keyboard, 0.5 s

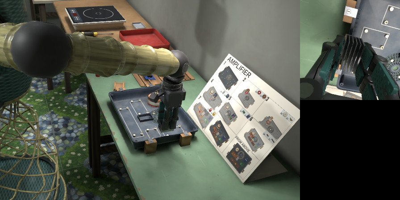R 116 708 932, 0 100 0, -32 0 95, 29. Base. Camera 822, 4 55 83, 100 -8 0

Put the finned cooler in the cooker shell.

> a55 f12 w119 q2 x7
